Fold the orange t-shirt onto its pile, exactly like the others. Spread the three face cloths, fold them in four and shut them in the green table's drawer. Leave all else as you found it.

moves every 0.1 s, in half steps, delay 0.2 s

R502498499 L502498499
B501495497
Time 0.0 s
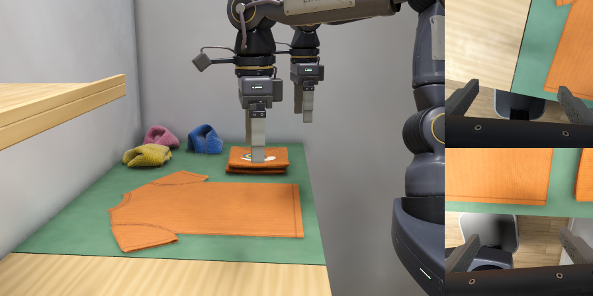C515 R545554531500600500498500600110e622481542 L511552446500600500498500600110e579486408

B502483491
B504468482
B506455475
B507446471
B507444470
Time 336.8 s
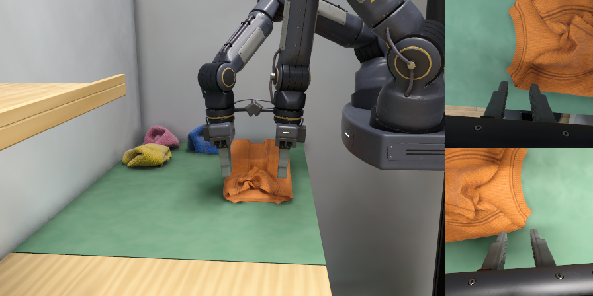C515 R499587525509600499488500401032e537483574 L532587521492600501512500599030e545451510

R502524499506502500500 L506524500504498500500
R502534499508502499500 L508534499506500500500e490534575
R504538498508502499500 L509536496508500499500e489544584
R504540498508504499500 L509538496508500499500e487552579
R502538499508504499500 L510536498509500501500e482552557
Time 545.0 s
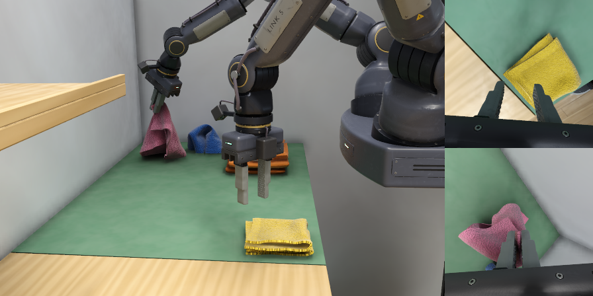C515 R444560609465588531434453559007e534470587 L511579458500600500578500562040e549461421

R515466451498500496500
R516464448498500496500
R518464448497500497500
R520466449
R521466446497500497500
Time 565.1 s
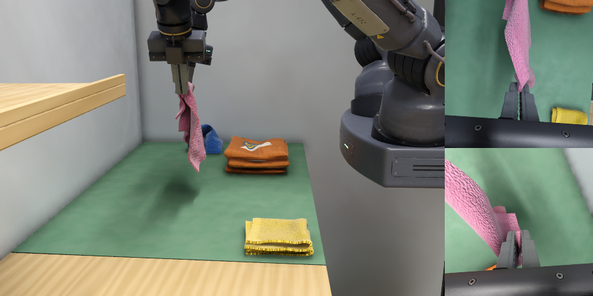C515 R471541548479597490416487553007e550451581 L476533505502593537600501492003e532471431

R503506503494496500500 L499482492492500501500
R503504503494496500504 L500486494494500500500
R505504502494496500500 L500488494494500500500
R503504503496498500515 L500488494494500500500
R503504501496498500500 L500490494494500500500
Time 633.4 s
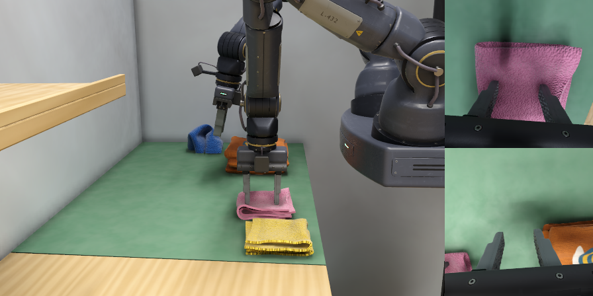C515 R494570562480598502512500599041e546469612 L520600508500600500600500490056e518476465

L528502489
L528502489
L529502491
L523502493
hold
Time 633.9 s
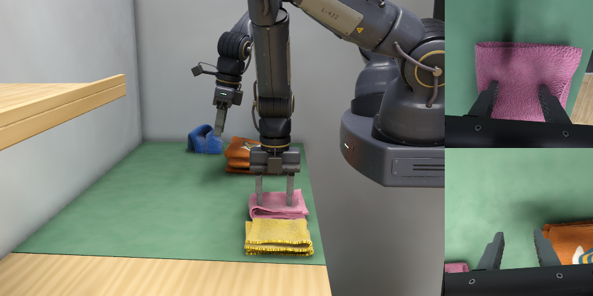C515 R494570562480598502512500599041e546469612 L527600505500600500600500490056e519474467

hold
hold
R493498520503508501500 L499472498500502500500
R484496541507518501500 L495442498500502500497
R481494555511522500500 L490432496502500499500
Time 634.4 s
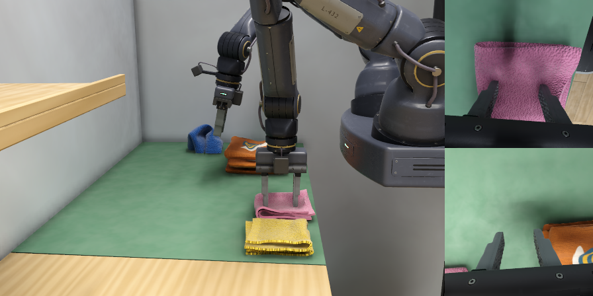C515 R494570562480598502512500599041e546469612 L529600505500600500600500490056e519473467

R482496561513522499500 L484436493506498500495
R484496567513522499500 L474444483513496499500
R486496572514524498500 L463448474521494498496
R486494572514524498500 L457454468527492498500
R487494574514522498500 L452458466532492498496
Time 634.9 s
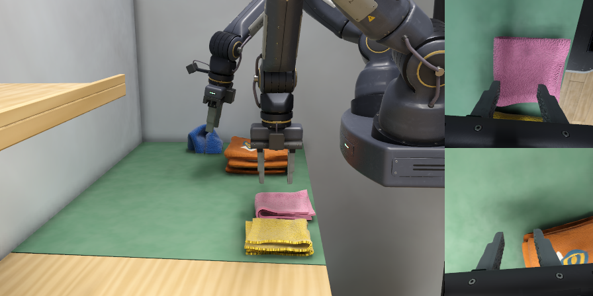C515 R489569577482597515530491595041e547468612 L525584503500600504600500491051e528462455

R486496572512520497500 L450462466532492500500
R487498568512518497500 L451464470530494499497
R487502568510518498500 L450466473530494499500
R488506567510518498500 L451468475532494500496e536552412
R488508565508518499500 L450470477533494502500e532562420
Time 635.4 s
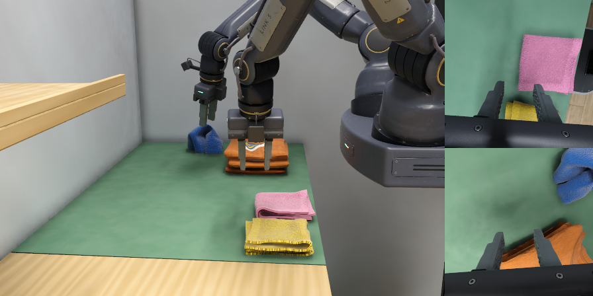C515 R485568596488595529547480586041e547469613 L513573494501595530600500498040e541463427

R488508565508516499500 L447470476533496502500
R486510562508514499500 L451472479530496501500
R488510555507514497500 L456476481529496501496
R492508544506512498500 L464482486524496501500
R496506532504508498500 L476486488518496501500
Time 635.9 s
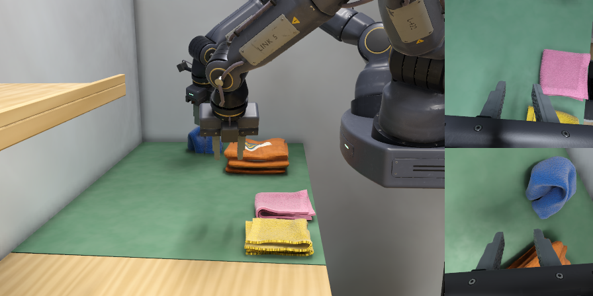C515 R481571613495593537559473576041e545474615 L499565488499583556600500503036e549478408

R499502518 L489490494509498501500
L497496499
hold
hold
hold
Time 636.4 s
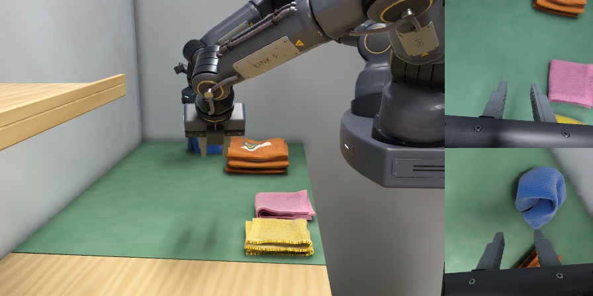C515 R479572620499592540564470571041e544477616 L493562485497574567600500505032e551486402

hold
R501498502501504502500
R501498502500510504500
R501500502500512504500
R499500503499512503503
R499500503497512503500
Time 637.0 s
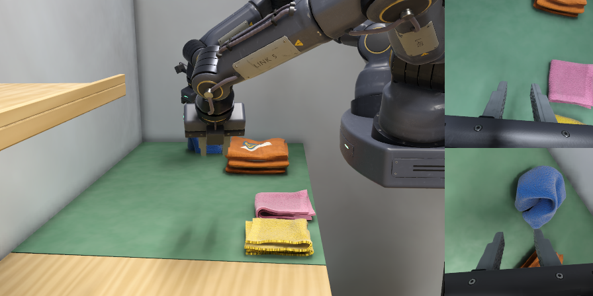C515 R479572620499592540567471568041e543477615 L493562485497574567600500505032e551486402

R499500503498514505500
R500498504500514504500
R500498504500516504500
R501498502498516505500
R499500503498516505500
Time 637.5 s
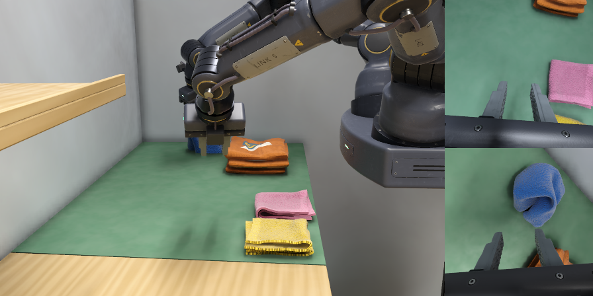C515 R478572621501592539576474559044e543478615 L493562485497574567600500505032e551486402

R500500504498518505500
R500500504498518505500
R500498504498518505500
R498498505498520505500
R498498505499520507500
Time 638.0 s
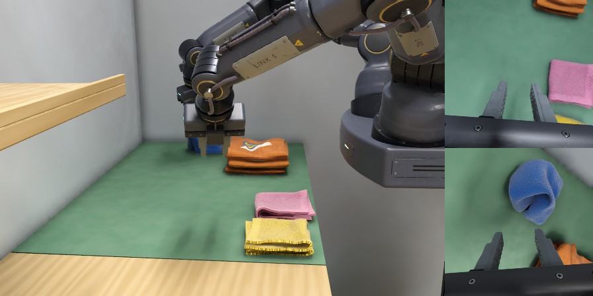C515 R478573622503593537586479547044e542479615 L493562485497574567600500505032e551486402

R499500503499520507500
R500500504499520507500
R498500505498520505500
R498500505499522507500
R498500505499522507500
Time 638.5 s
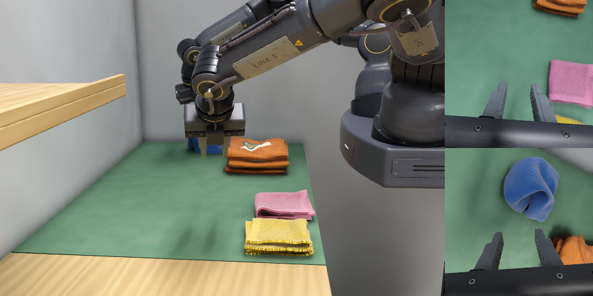C515 R477573623504594535594485530044e542479615 L493562485497574567600500505032e551486402

R498498505499522507500
R498498505499522507500
R498500505499520507500
R499500507499522509500
R499500507499522509500
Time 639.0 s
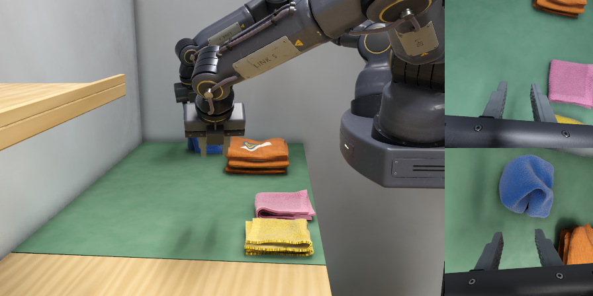C515 R475573624505594532599491510044e541481616 L493562485497574567600500505032e551486402

R498498505499522509503
R496500506499522507500
R497500508501522508500
R497502510501522508500
R497502508500522511500
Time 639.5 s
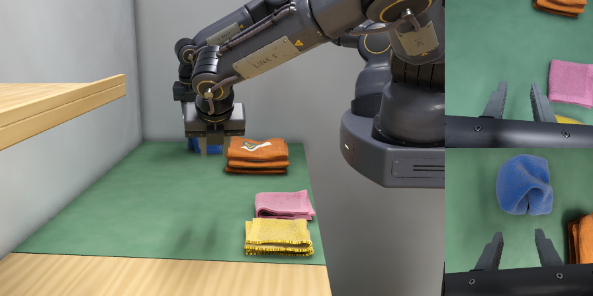C515 R474573626505595531599498490044e541481616 L493562485497574567600500505032e551486402

R496504510501526513500
R495506515502528514500
R494510517500530515500
R495510519500530517500
R495512519500530517500
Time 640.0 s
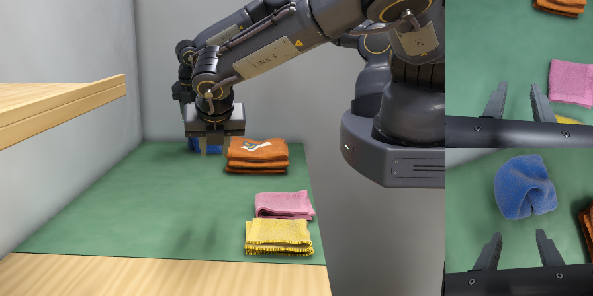C515 R473575629502595531594509467047e541482616 L493562485497574567600500505032e551486402

R495512519500526515500
R494514517501522513500
R496514517502518510500
R499514513500512506500
R500514511500506504500
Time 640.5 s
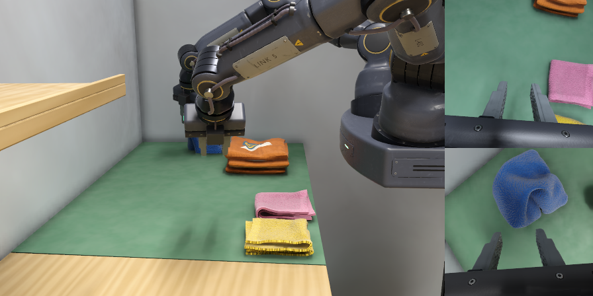C515 R471579634497595531581521445047e541484618 L493562485497574567600500505032e551486402

R499514509
R501514508
R501516508
R500518506
R500518506
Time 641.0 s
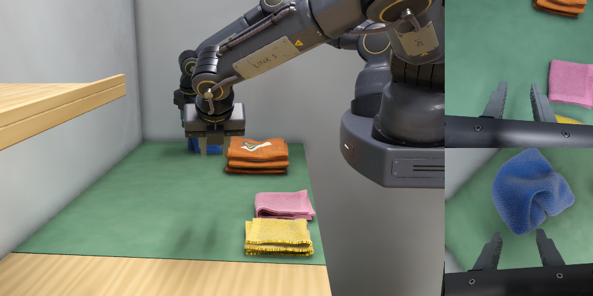C515 R470583637496595531578523442047e540486618 L493562485497574567600500505032e551486402

R502518506
R502516506
R502514504
R501510502
R501506502
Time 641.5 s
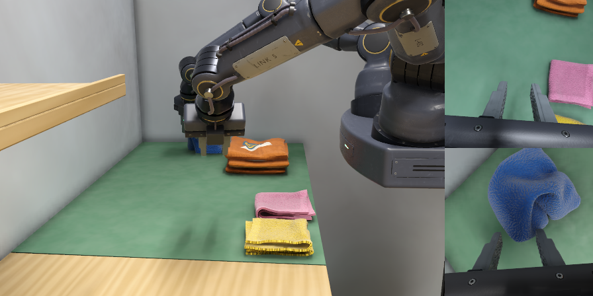C515 R470588639495595531578523442047e539490619 L493562485497574567600500505032e551486402

R503502501
R503500501
hold
hold
R502498499500500500493
hold
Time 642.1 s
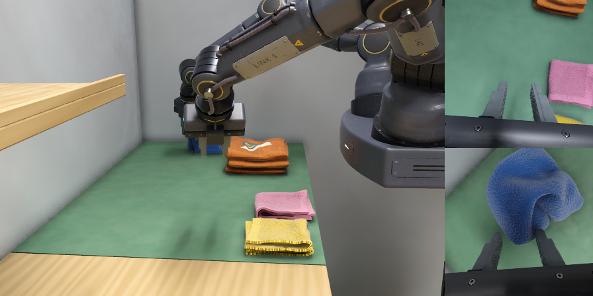C515 R470589639495595531578523442047e539491619 L493562485497574567600500505032e551486402

hold
hold
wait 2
R502498499500500500492
hold
hold
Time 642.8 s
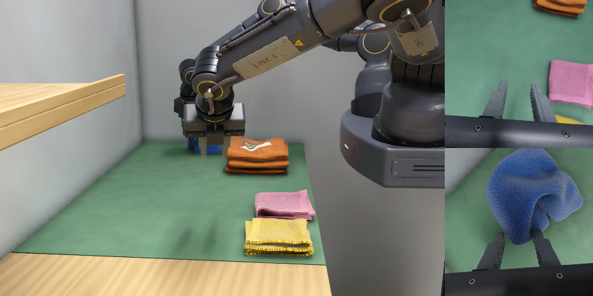C515 R470589639496595531578523442034e539491619 L493562485497574567600500505032e551486402

hold
R503500501500500500492
hold
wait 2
R502498499500500500492
hold
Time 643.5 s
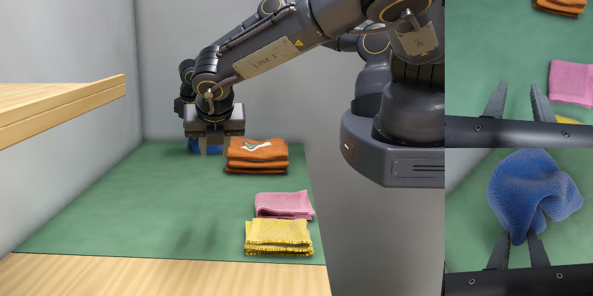C515 R470589639496595531578523442024e539492619 L493562485497574567600500505032e551486402

hold
hold
R502498499501500502493
hold
hold
hold
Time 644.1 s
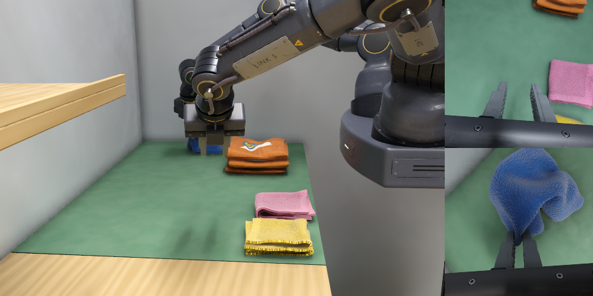C515 R470589639496595532578523442010e539491619 L493562485497574567600500505032e551486402

R503498501500502500495
R503498501500502500495
hold
hold
hold
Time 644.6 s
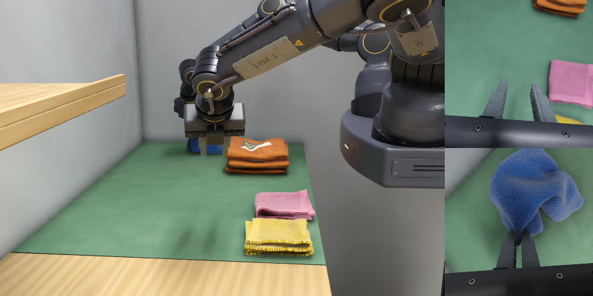C515 R470589639496595532578523441007e539491619 L493562485497574567600500505032e551486402

hold
R497480493500496500500
R492460486500494500500
R488442481500494500500
R487438479500492500500
R488436477500490500500
R491436473497490499500
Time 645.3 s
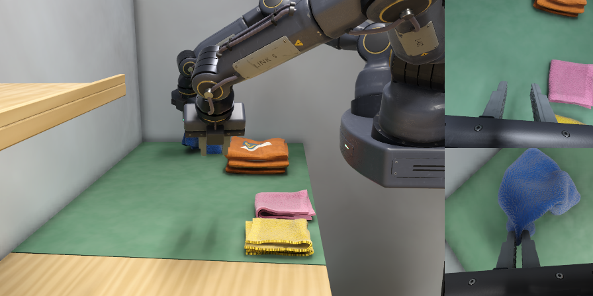C515 R468581636494595531580523444007e540488618 L493562485497574567600500505032e551486402

R494438470497488499500e505466485
R496444469497486499500
R495446465497482499500
R496448463497480499500
R494446459497476499500
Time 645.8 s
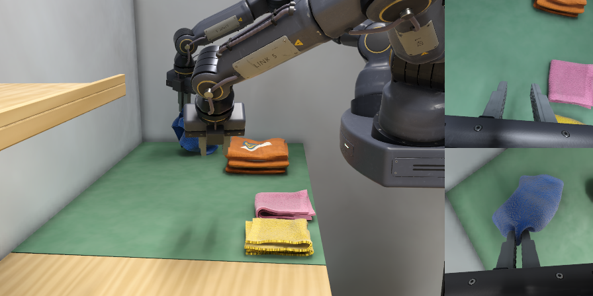C515 R465565628492595529586521454007e542478615 L493562485497574567600500505032e551486402

R495448457496474500500
R496450454495472498500
R496454454495472498500
R496462452497474497500
R496466452497474497500
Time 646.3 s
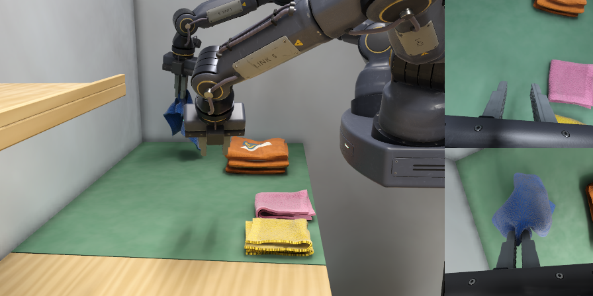C515 R464552617487596523594519473007e545471614 L493562485497574567600500505032e551486402

R498472451498472496500
R498476451499472498500
R499480451499474498500
R502480445498472496500
R503482445500472496500
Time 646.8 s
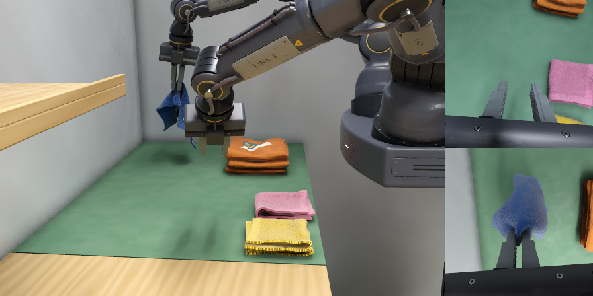C515 R462544604484597518599517497007e546469611 L493562485497574567600500505032e551486402

R505482444500472496500
R506484441501470497500
R507486443501470497500
R509486442501470497500
R508488441500470496500
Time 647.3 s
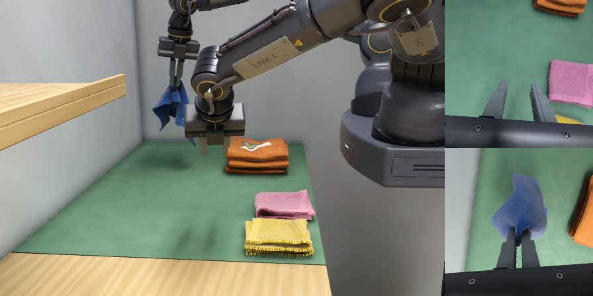C515 R463540589483598514597513523007e545467608 L493562485497574567600500505032e551486402

R511490442500470496500
R510492440501470497500
R509494442501472497500
R509496442501472497500
R511498442501468497500
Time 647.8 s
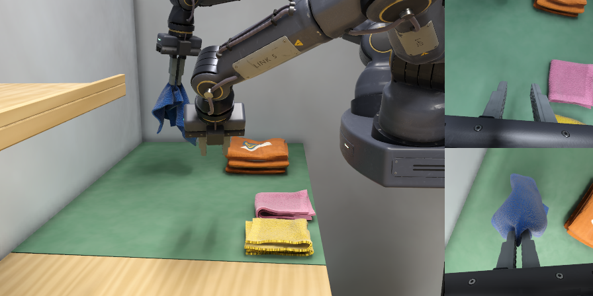C515 R465537573483598510587510548007e543466604 L493562485497574567600500505032e551486402

R514498438501466497500
R515498436501466497500
R514498434502466499500
R514498438502468499500
R514498445502470499500
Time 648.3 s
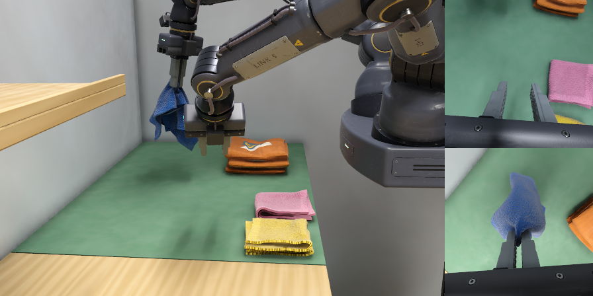C515 R467537556483598507570507571007e540467599 L493562485497574567600500505032e551486402

R512498456502476499500
R511498468500482500500
R507498484500490500500
hold
R503498501500498500500
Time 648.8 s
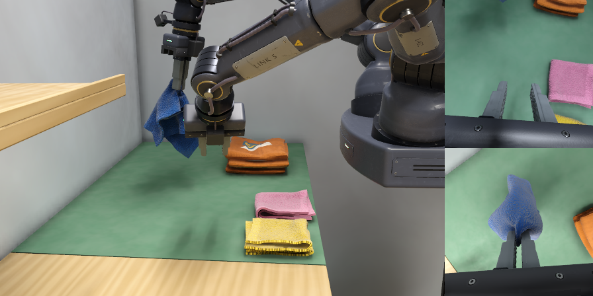C515 R470537544483598505553506585007e538467594 L493562485497574567600500505032e551486402

hold
hold
hold
hold
hold
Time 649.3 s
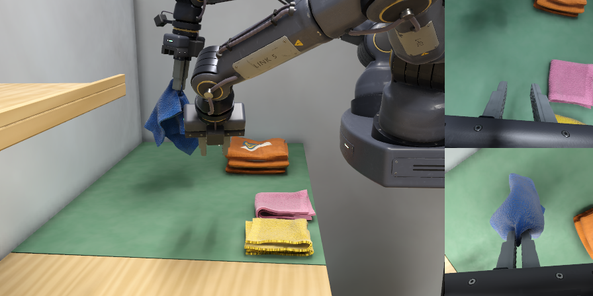C515 R470537543483598505552505585007e538467593 L493562485497574567600500505032e551486402

hold
hold
hold
hold
hold
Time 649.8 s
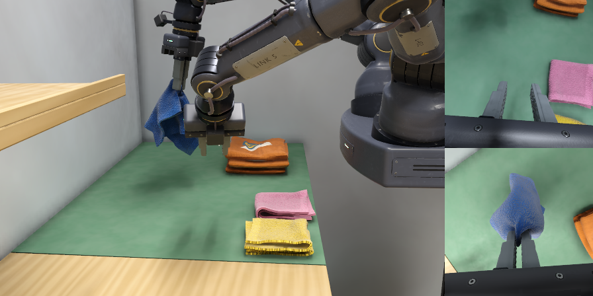C515 R470537543483598505552505585007e538467593 L493562485497574567600500505032e551486402

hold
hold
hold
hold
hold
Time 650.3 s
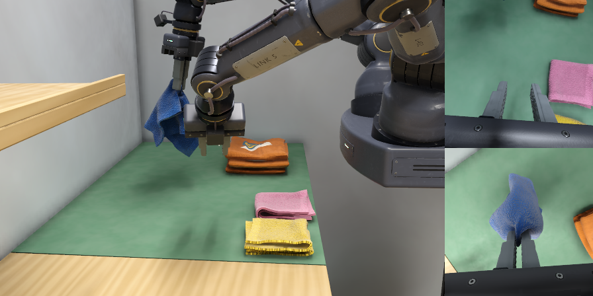C515 R470537543483598505552505585007e538467593 L493562485497574567600500505032e551486402

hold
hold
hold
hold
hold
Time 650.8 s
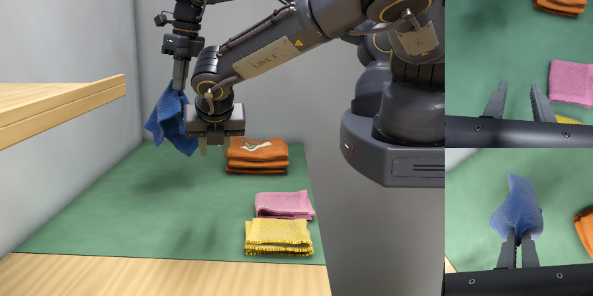C515 R470537543483598505552505585007e538467593 L493562485497574567600500505032e551486402

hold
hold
L484498519503496501500
L466498538504492500500
L450498553504488500500
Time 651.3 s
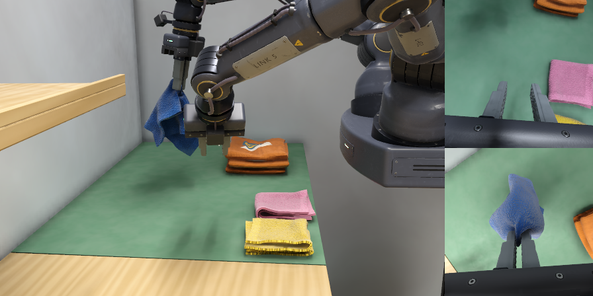C515 R470537543483598505552505585007e538467593 L493562485496574567600500506032e551486402

L441498563505484502500
L436496567507482501500
L435496568507482501500
L438496564505484502500
L444498559505484502503
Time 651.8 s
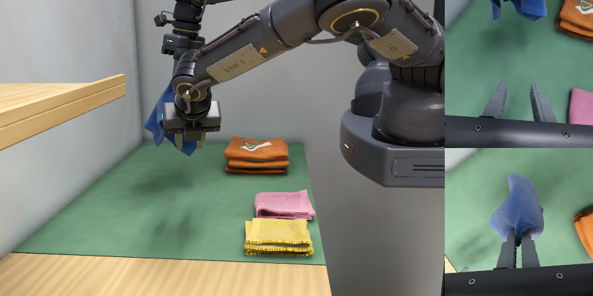C515 R470537543483598505552505585007e538467593 L477562501487570570598500518032e539489410

L455498548505486502500
L466498538505490502500
L482498518
L496498506
hold
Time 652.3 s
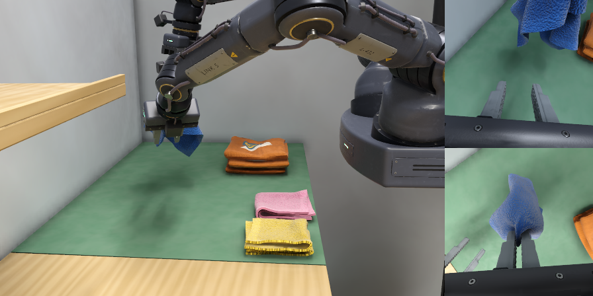C515 R470537543483598505552505585007e538467593 L464562513479567571596500529035e528491420

hold
hold
hold
L498500516503500501500
L495502530505500502500
L491506542505500502500
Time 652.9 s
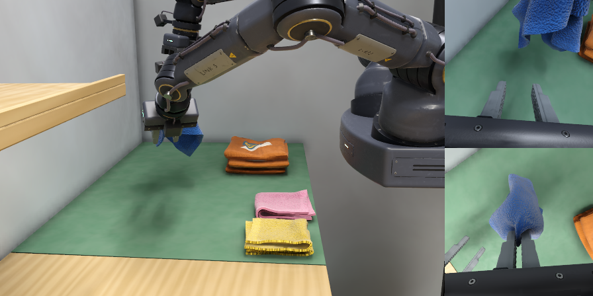C515 R470537543483598505552505585007e538467593 L464562514478567571596500529035e528492421

L489506548505500502500
L486508551508500503500
L487510553508498503500
L488510550505498502500
L489512548503500503497
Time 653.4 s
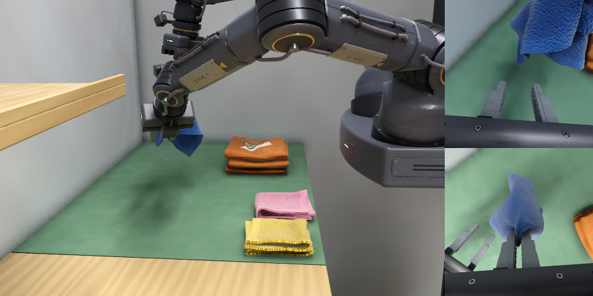C515 R470537543483598505552505585007e538467593 L461564524477562575596500529035e522497426

L487518548
L486522546503500501500
L489520543
L493516531
L497508519
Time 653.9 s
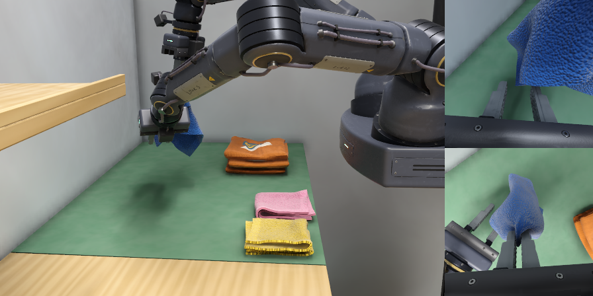C515 R470537543483598505552505585007e538467593 L457568537476559577596500530032e516503436

hold
hold
hold
L502498499500500500494
hold
hold
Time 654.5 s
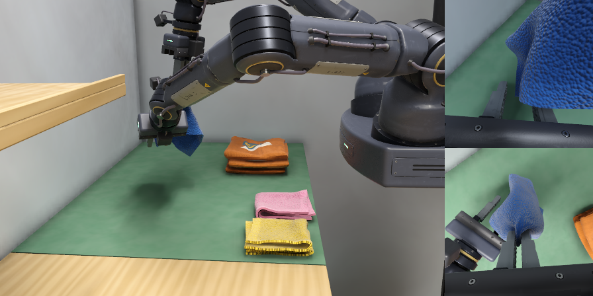C515 R470537543483598505552505585007e538467593 L456571542476559577595500530032e514505439

hold
L503498501500500500495
hold
hold
hold
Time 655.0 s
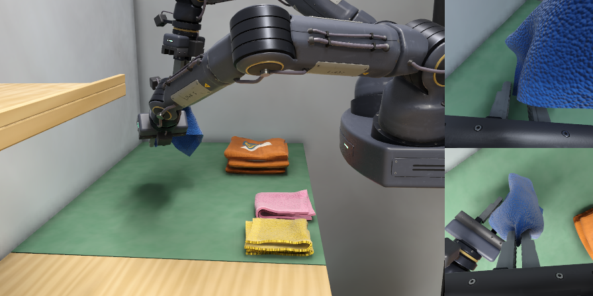C515 R470537543483598505552505585007e538467593 L456571542476559577596500530021e514505439

L502500499500500500495
hold
hold
hold
L503498501
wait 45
L503498501501500502494
hold
L502498499500500500500
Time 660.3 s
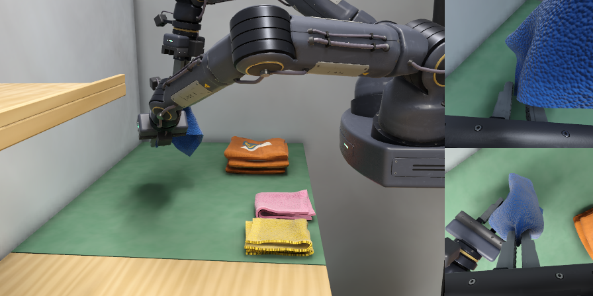C515 R470537543483598505552505585007e538467593 L456571542476559577595500530016e514506439

hold
hold
hold
L503498501500500500497
hold
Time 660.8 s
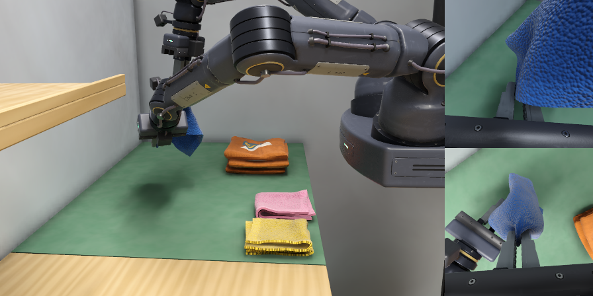C515 R470537543483598505552505585007e538467593 L456571542476559577595500530010e514506439

hold
hold
L502498499500500500495
hold
hold
hold
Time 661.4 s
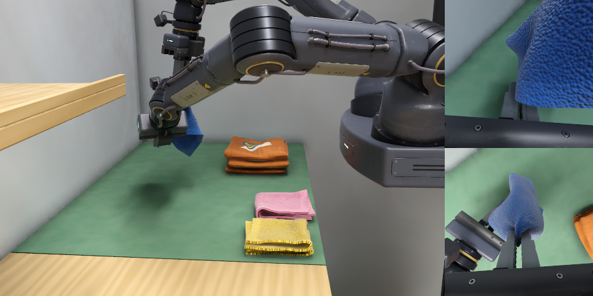C515 R470537543483598505552505585007e538467593 L456571542476559577596500530003e514506439

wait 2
R503500501 L503492490497500499500
R503500501501500502500 L500484478496500500500
R503500503 L499476466493500499500
R503500503502498504500 L499474461490500497500
L499472461490500497500
R504502505502498504500 L500472463490500497500
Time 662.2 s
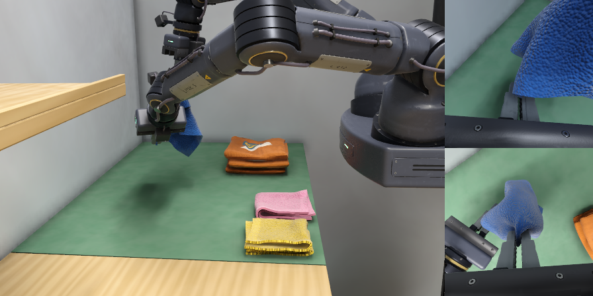C515 R470537544482598505552505585007e538467593 L455567536477562575595500530003e516502437

R504502505 L500468463490500497500
R504502505503498503500 L500466468490500496500
R504502505 L501464470488500496500e511466500
R504502505502498504500 L500462474486498497500
R503504507502496504500 L500458474485498495500
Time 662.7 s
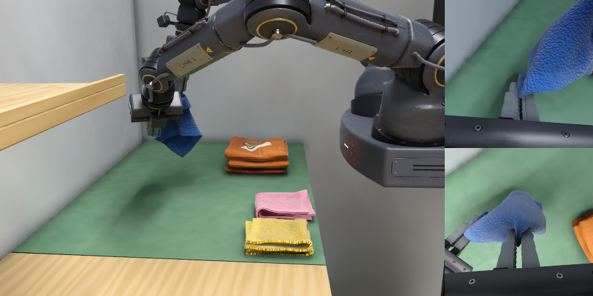C515 R471538545479598507551505586007e539466594 L455560527479569569595500530003e519491435

R506504509502496504500e504494500 L503458475484498493500
R505504507502496504500 L502458478483496496500
R504502505502496504500 L503460481483496496500
R504504505502498504500 L502462484485496495500
R503504503502498504500 L503466486487496494500
